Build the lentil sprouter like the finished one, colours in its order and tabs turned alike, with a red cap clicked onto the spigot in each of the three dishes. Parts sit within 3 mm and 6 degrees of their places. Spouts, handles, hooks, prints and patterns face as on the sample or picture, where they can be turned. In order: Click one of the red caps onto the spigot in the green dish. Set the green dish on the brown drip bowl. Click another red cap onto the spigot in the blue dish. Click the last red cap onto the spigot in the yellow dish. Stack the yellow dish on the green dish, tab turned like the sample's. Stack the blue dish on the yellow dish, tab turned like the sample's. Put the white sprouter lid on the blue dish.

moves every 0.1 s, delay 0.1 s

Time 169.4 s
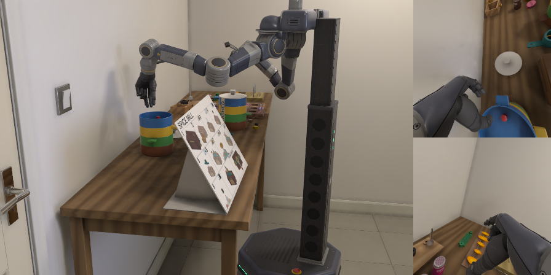C516 R534586915461582542508457590072t515487623i515606624m507544574r490540566l478539560e607610853 L442599722508595470537469412050t515486624i523421626m507421625r490460566l479461560e512561683

L526525549506508512500e518535501
L525532547506508511500e519536504
L523537544507507511500e522538507
L522539541507506511500e525538509
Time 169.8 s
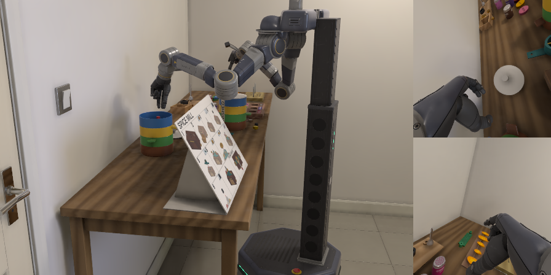C516 R534586915461582542508457590072t515487623i515606624m507544574r490540566l478539560e607610854 L452609743487597478530483406050t515486624i523421626m507421625r490460566l479461560e520576682

L519538534506506510500
L516534526505505509500
L511526518504504507500
L507517511503503505500
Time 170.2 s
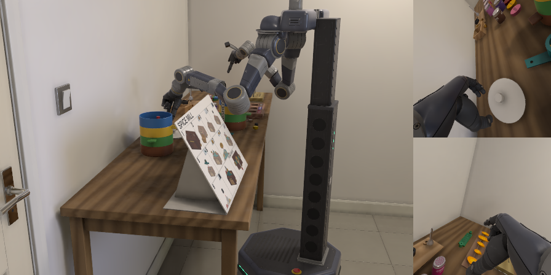C516 R534586915461582542508457590072t515487623i515606624m507544574r490540566l478539560e607610854 L459625759471595489523496403050t515486624i523421626m507421625r490460566l479461560e531591686

L504508505
L502502500501500501500
L501500499
hold
